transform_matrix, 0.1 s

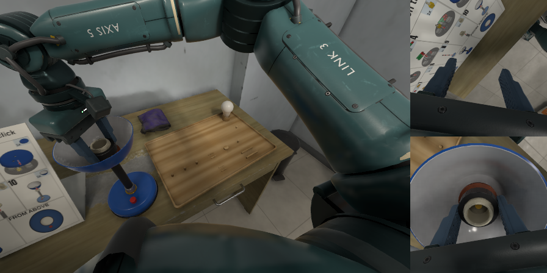R 407 100 234, 0 -1 -100, -83 56 0, 52. L 381 360 300, 1 0 -100, -85 -52 -1, 64. Base. Head -22 45. Camera 105 -30 501, 66 -26 -71, -37 -93 0
right matrix: -0.562 -0.827 -0.001 0.407 -0.827 0.562 -0.008 0.100 0.007 -0.003 -1.000 0.234; gripper: 0.052
left matrix: 0.519 -0.855 0.012 0.381 -0.855 -0.519 0.001 0.360 0.005 -0.011 -1.000 0.300; gripper: 0.064
base: 0.000 0.000 0.000
head: -0.380 0.784

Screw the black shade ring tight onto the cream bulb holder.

right matrix: -0.876 -0.483 0.014 0.408 -0.483 0.876 -0.009 0.100 -0.008 -0.015 -1.000 0.233; gripper: 0.042
left matrix: 0.519 -0.855 0.012 0.381 -0.855 -0.519 0.001 0.361 0.005 -0.011 -1.000 0.300
